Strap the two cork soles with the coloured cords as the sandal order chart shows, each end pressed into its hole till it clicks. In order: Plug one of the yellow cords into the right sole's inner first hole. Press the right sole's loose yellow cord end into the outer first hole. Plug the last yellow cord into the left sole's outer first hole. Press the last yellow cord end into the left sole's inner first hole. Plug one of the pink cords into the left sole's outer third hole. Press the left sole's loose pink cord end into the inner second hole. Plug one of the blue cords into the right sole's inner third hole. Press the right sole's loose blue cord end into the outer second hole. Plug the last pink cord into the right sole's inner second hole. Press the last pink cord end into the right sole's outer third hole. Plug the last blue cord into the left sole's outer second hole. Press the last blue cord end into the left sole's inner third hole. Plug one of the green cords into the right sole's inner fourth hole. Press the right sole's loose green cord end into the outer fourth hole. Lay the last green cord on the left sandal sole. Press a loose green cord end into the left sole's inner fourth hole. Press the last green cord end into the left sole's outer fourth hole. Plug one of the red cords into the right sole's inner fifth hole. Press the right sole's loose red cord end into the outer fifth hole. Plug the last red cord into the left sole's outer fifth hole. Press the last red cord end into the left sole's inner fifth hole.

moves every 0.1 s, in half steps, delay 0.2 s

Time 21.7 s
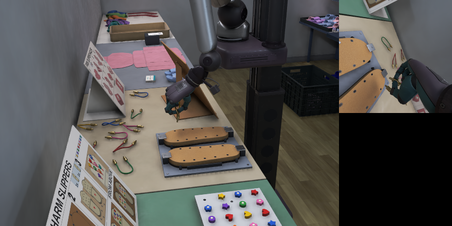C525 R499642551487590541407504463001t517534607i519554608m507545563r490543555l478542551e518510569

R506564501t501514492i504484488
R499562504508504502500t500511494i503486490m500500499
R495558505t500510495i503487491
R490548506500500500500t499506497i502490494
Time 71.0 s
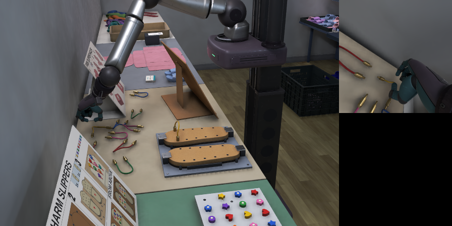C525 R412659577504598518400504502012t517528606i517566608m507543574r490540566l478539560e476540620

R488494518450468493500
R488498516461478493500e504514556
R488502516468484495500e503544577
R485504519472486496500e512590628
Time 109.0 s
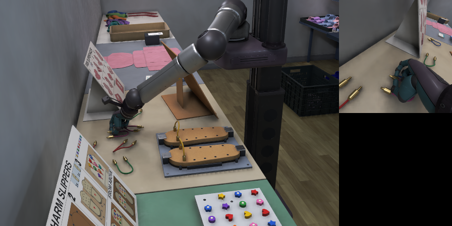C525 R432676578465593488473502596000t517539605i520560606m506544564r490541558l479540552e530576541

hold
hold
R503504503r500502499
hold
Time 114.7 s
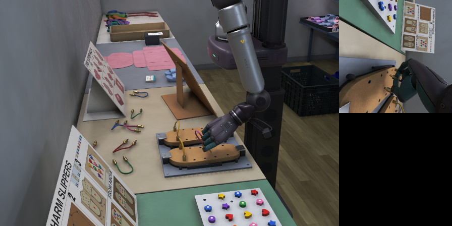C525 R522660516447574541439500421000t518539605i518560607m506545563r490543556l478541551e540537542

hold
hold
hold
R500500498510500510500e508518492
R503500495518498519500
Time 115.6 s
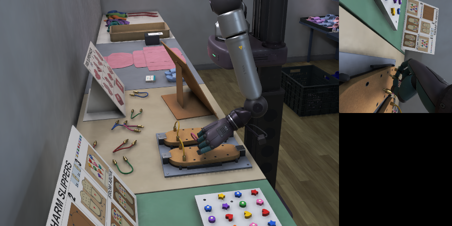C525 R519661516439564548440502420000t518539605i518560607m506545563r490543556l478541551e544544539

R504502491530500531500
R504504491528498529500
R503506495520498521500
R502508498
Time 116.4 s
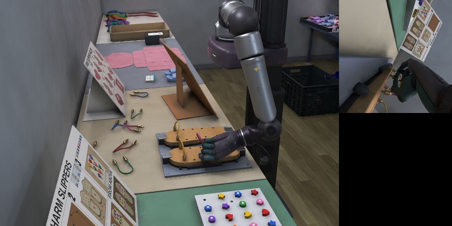C525 R519661514427534559439506421000t518540605i518560607m506545563r490543556l478541551e554558535

R503504503
hold
R504502501
R504502499
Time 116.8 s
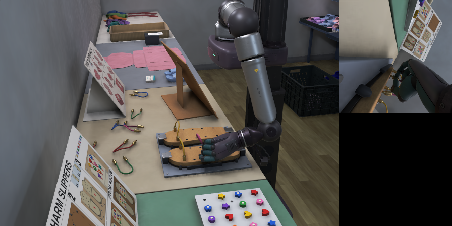C525 R519662514427534559439506421000t518540605i518560607m506545563r490543556l478541551e554559535

R504502499
R504504499
R504504501
R503506505
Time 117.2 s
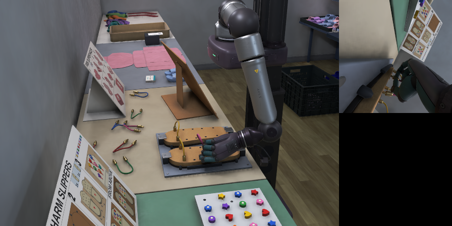C525 R520662513427534559439506421000t517540605i518560607m506545563r490543556l478541551e554559535

hold
R505506505
hold
hold
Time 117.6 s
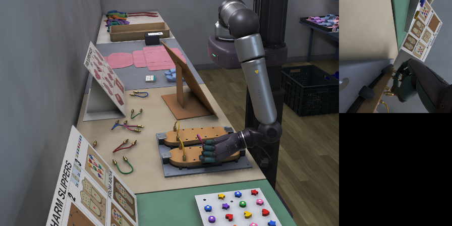C525 R520663513427534559439506421000t517540605i518560607m506545563r490543556l478541551e554559535

hold
R503502503t503511494i503488494l500501500
R502502502t502509495i502490495
R504502501t502507497i501491496
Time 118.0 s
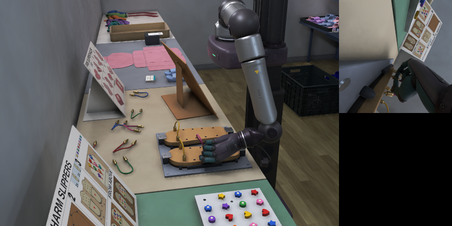C525 R520663513427534559439506421000t517540605i518560607m506545563r490543556l478541551e555560535

R506502499t502506497i500492496
R506502499t502505497i501493496
Rt502505497i501494497
R501502504t502504498
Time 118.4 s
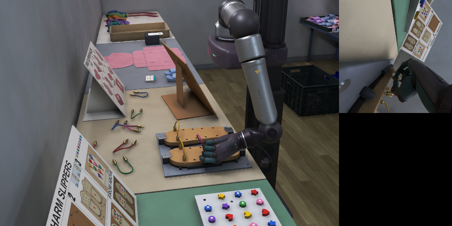C525 R520663513427534559439506421000t517539605i518560608m506545563r490543556l478542551e555560535

hold
R499502506t501504498i501495498
hold
hold
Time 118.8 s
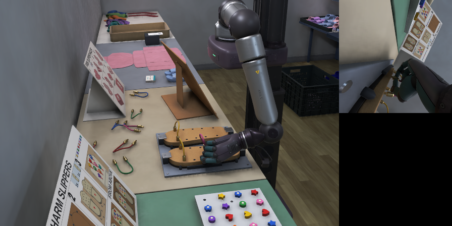C525 R520663513427534559439506421000t518539605i518560607m506545563r490543556l478542551e555560535

hold
hold
R502502502t502508495i502491495m500500501r500499501l501499501
R503504503t502515491i503485491
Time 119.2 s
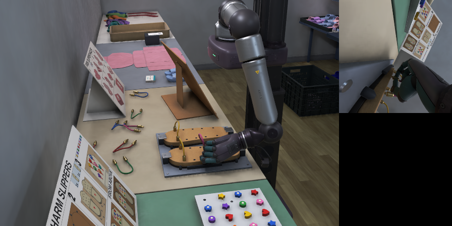C525 R520663513427534559439506421000t518539605i518560608m506545563r490543556l478542551e555560535

Rt503517489i504483489
R505506505t503517489i503482489
Rm500500499r500501499l500500499
R503506505
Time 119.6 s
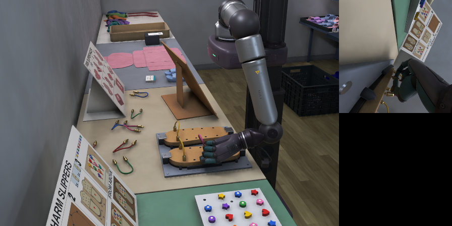C525 R520663513427534559439506421000t517539605i518561608m506545564r490542557l478541552e555560535

Ri504481488
hold
R503504505
R501502504t503513492i503485491
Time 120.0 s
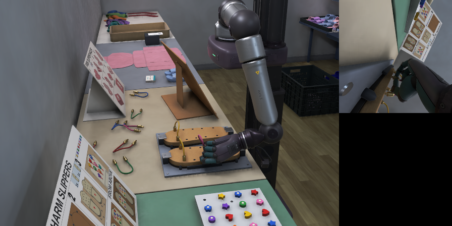C525 R520663513427534559439505421000t517540605i518561608m506545563r490543556l478541551e555560535

R499500504t501505498i501495498
R499498504t500499500i500501500
R496492501t500496501i498503500
R490482500
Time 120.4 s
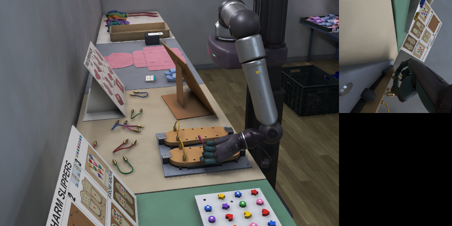C525 R520663513427534559439506421000t517540605i520561608m506545563r490543556l478541551e555560535

R490474500i499502500e485480503
R494474501i500499500
R498482502t500500499i500499500
R500490502t500498500m500499503r500498502l500499501
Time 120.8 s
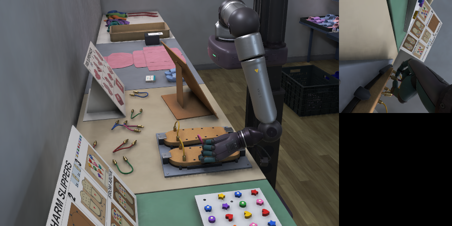C525 R519661513427534559439506421004t517536606i518564608m506545563r490543556l478541551e554558535

Rt500497500m500499506r500497504l500499503
Rt500503501i500495500m500499511r500497510l501498509
Rt501503501r500499508
Ri501495500
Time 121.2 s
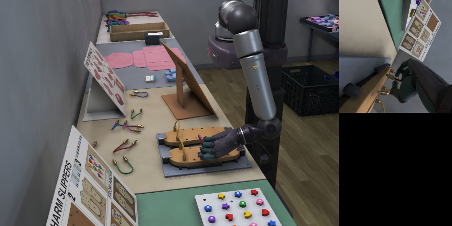C525 R519659513427534559439506421004t517534606i518563608m506544565r490541558l478540552e553556536

Ri501495500l500500501
Rt500501500i501495500
Ri501495500
Rt500502499i501494499
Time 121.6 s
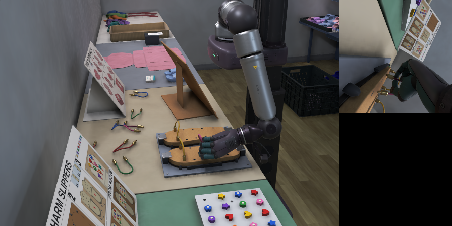C525 R519659513427534559439506421000t518537607i519557608m506543574r490540566l479539560e553556536

Rt500504499
Rt500505499i500499499
Rt500505497i500495497
Rt501509494i502490493m500500497r500500497l501500498
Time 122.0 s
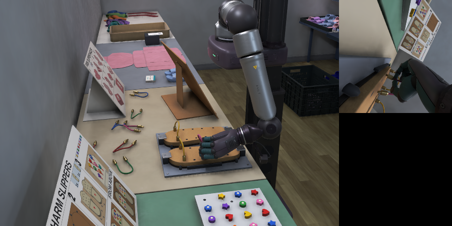C525 R519659513427534559439506421000t518537608i520553609m506543574r490540566l479539560e553556536

Rt501510494i502488493
Rt501510494m500500497r500500497l501500497
R502502502i502490494m500500497r500500497l501500497
R502504500m500500497r500500497
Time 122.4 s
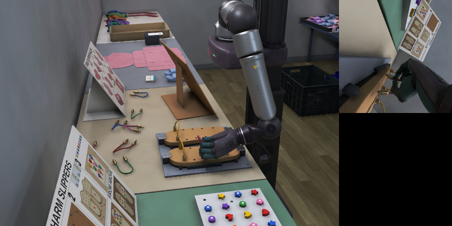C525 R519659513427534559439506421000t518538607i519553608m507544571r490540563l479539558e553556536

R502506502m500500497r500500497l500500498
R502506502t501512493i502488492m500500497r500500497l500500498
R501508504t501514492i502486491m500500497l500500498
R503510505t502515491i503485490m500500497r500501498l500501498
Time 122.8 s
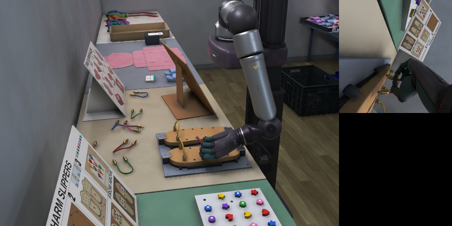C525 R519659512427534559439506421000t518538607i520553608m507544568r490540560l479539555e553557536

R503510505t502517489i504483488m500500497
R503510505t502519488i504482487m500501498r499501498l500501499
R501512504t503520487i505481486m500501498r499501499l500501499
R501514506i504481487m500501499
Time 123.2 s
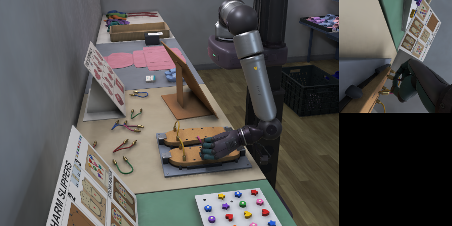C525 R519660512427534559439506421000t518539606i519553608m507544564r491541558l479540553e553557535

R501514506r500501499l500501499
Rt503518489i504483488r500501499l500501499
hold
Rr500501499
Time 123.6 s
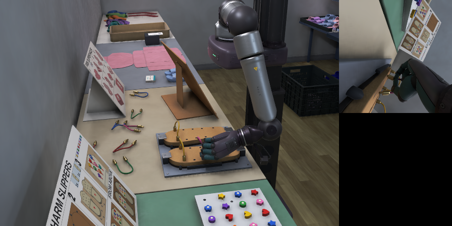C525 R519660513427534559439506421000t517540605i519551607m507545563r490542557l478541551e553558535

Rt503518488
hold
R503506505t503516490i504485489m500500501r500500501l500500501
R502502502t502507495i502494495m500498503r500499502
R502500500t501493500i499509500m500500506r500498506l501498504
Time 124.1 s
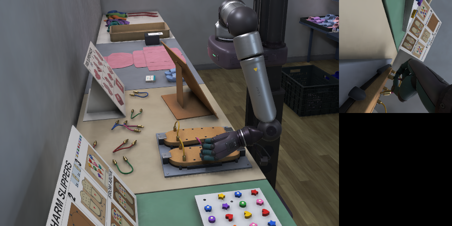C525 R519661513427534559439505421000t517540605i519551607m507545563r490543556l478542551e553558535

R504500499t500489500i498514500m500500506r500498509l501497507
R512498494t499487501i494516500m500500506l501498506
R517490489i496509501m499500506
R516484491494496490500t500497501i499502501r500500502l500500502
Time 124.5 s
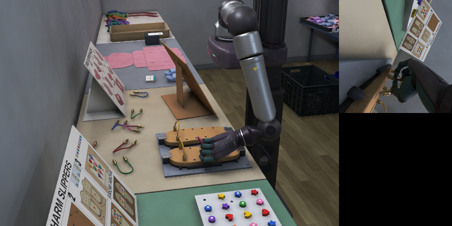C525 R519661512427534559439506421001t518535605i521558607m507544568r490540561l479540555e553558535

R515478497482488471500m500500503
R509472504475476455500
R508468512475464449500e434376536
R511468517479454448500
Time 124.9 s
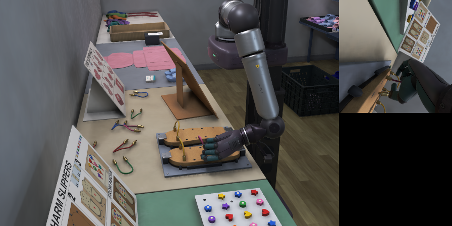C525 R522659510427540556442507419013t518527606i517567608m506544574r490540566l479539559e553554536

R511468517484448451500
R510470519491444457500
R508472518494442462500
R508476518498440465500
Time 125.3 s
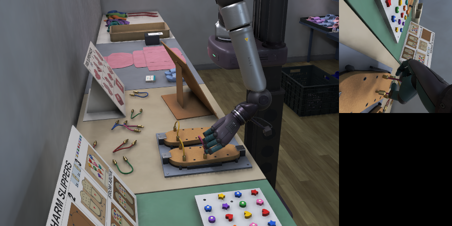C525 R523655511432566532465509407013t518527606i518566608m506544575r490540566l479539559e542533543

R506480518499440469500
R506482518502442474500
R504484519503442476500
R504486517503444478500e376494582
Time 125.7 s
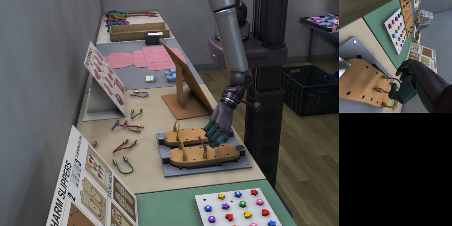C525 R525651513442581506506511401013t518527606i518566608m506544575r490540566l479539559e528519555

R500490518504448482500e334528606
R499490514502452484500e317556626
R497488514501450486500e331570640
R497486514499444485500e364564637
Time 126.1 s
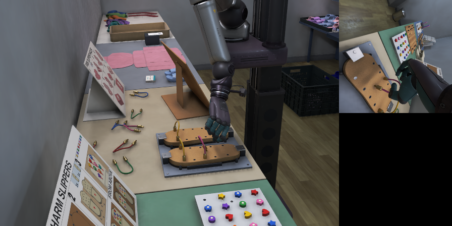C525 R527650516452587493534512407013t518527606i518566608m506544575r490540566l479539559e513518565

R496486519499438487500e399552627
R494488525496434491500e428540609
R488500536488436499500e431558613
R480514545477440509500e427590629
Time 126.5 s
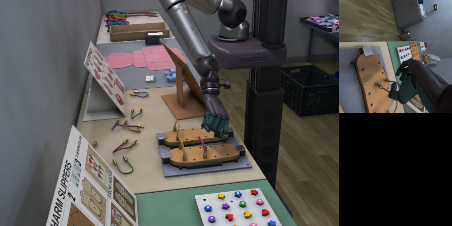C525 R527648518465591479566509425013t518527606i518566608m506544575r490540566l479539559e486529591

R476524544465454519500e423642659
R475528535455470527500e438696683
R481520520459486526500e463684662
R490510510
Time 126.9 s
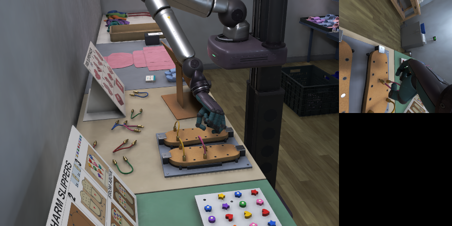C525 R524650524470585457586505450013t518527606i518566608m506544575r490540566l479539559e474549616

hold
hold
R502500500498500500500
hold
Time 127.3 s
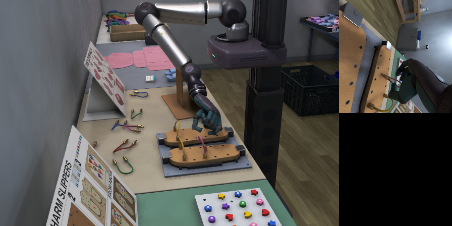C525 R522651525464575444588506452013t518527606i518566608m506544575r490540566l479539559e472564628

hold
hold
R504512499492516490500
R505526495484530480500
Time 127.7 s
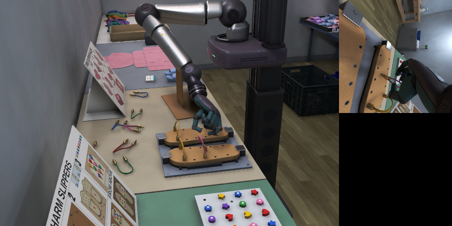C525 R522651525465574443588505452013t518527606i518566608m506544575r490540566l479539559e472565629

R508532492479540475500e566728622
R506522491482532479500e572686597
hold
hold
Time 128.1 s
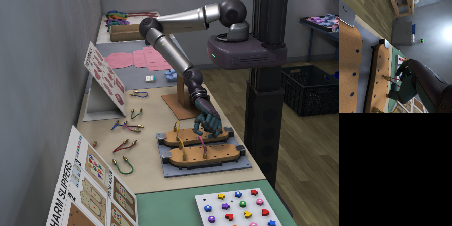C525 R522655524463574443579492439013t518527606i518566608m506544575r490540566l479539559e480594645

hold
R502500502500502500500
R502498502
hold
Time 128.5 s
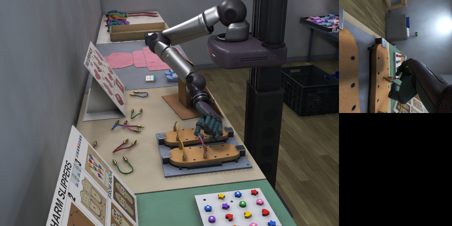C525 R523656524463573443575488435013t518527606i518566608m506544575r490540566l479539559e483599647

hold
hold
hold
hold
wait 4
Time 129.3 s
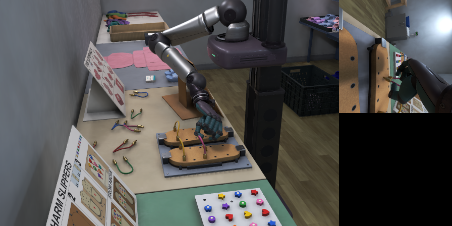C525 R523656524462573443575488435013t518527606i518566608m506544575r490540566l479539559e483599647

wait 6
R498492500506494499500e478462479
R493482496515486499500e457418455
R488472491520480501500e441368425
R486468489524478501500e443328401
R486466489525478500500e456306387
R488466489525478500500e482290375
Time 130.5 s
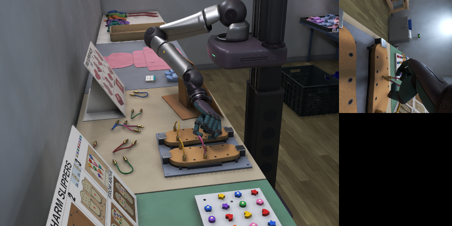C525 R521654523466577446579492439013t518527606i518566608m506544575r490540566l479539559e477589641

R488468491523478499500
R488472491
R492480492508492500500
hold
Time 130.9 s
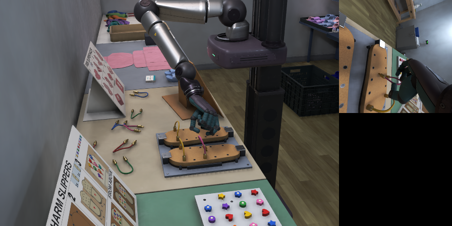C525 R520650522473584453586500449013t518527606i518566608m506544575r490540566l479539559e473555621

hold
hold
R502498502
hold
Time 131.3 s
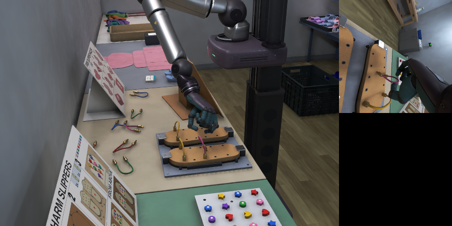C525 R518647521475586456588501452013t518527606i518566608m506544575r490540566l479539559e476540611

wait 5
R509502504500498498500
R526508510500496492500
R549518517501492486500e504500472
R572524525501488478500e511498451
R585526530500486473500e518490432
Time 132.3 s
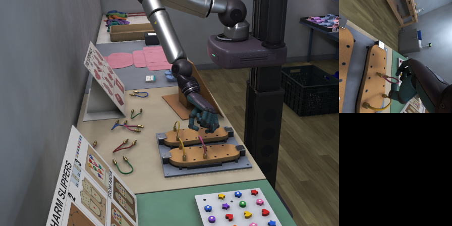C525 R520648521476586455588500453013t518527606i518566608m506544575r490540566l479539559e476540610

R589526533497488469500e525488419
R581522533493494468500e531486411
R563518529490500471500e538486404
R538514521486508478500e546484400
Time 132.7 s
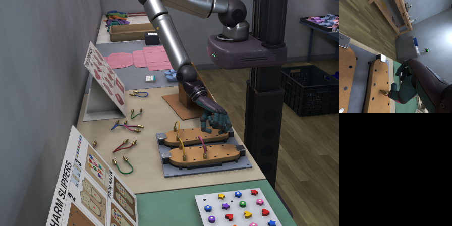C525 R535653526495589454591485460013t518527606i518566608m506544575r490540566l479539559e480539598

R509510512482516488500e551486401
R481504504478522499500e556486406
R455498498473526508500e557488414
R440492492473526518500e556490425
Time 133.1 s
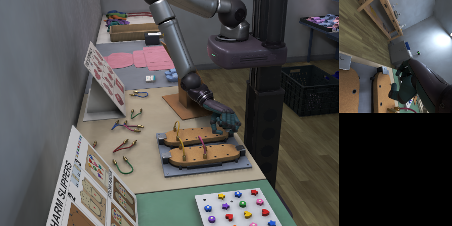C525 R542655529504586448586471459013t518527606i518566608m506544575r490540566l479539559e485537585

R432486491474526523500e552490436
R434482491476522525500e547492445
R444482493481518522500e538494459
R460486497486512517500e527498471
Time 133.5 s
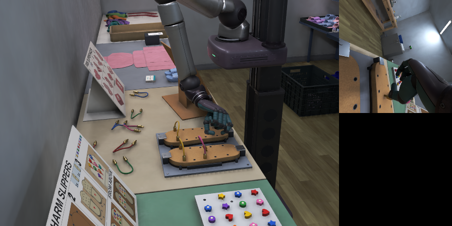C525 R531654527487576436581471450013t518527606i518566608m506544575r490540566l479539559e497534570

R478492499
hold
R500498502
hold
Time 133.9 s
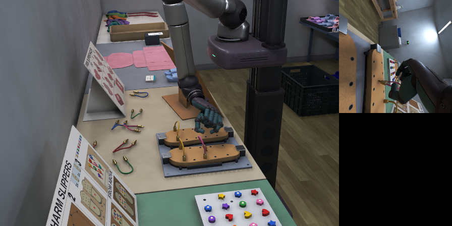C525 R524651526476569431580474446013t518527606i518566608m506544575r490540566l479539559e500534566

hold
R500524492
R497546485500498502500
R495556478
R493546476
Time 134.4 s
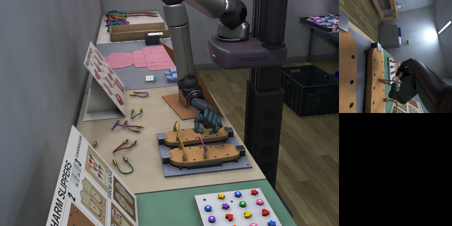C525 R523653525476569431581475446013t518527606i518566608m506544575r490540566l479539559e500535566

R494532480
R495522485
R498514491
R497510493
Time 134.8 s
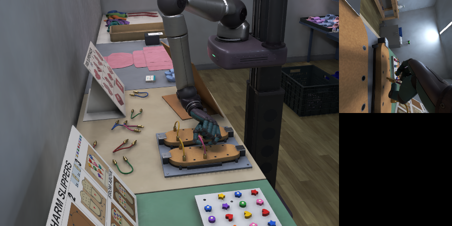C525 R522661521476568431581475447013t518527606i518566608m506544575r490540566l479539559e499543563

hold
hold
hold
Rt500505500i501495500
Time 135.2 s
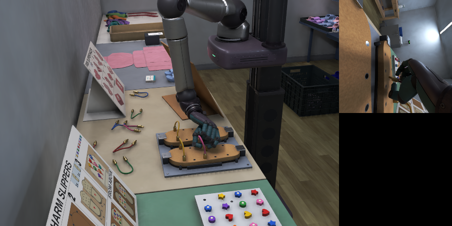C525 R521663520476568431581475447013t518527606i518566608m506544575r490540566l479539559e499545563

hold
Ri500495500
Rt500502500i500495500
Ri500495500
Rt500502500i501494500
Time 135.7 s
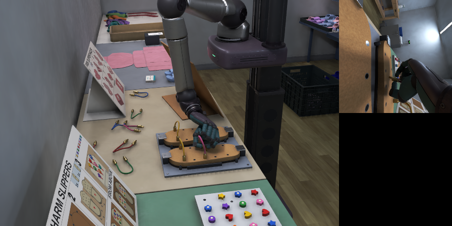C525 R521663520476568431581475447006t518532606i518561608m506544575r490540566l479539559e499545563

Rt500503500i501494500
Rt500502498i500497498m500500499
Rt501509495i502492494m500500497r500500497l500501498
Rt502515491i503487490l501500497
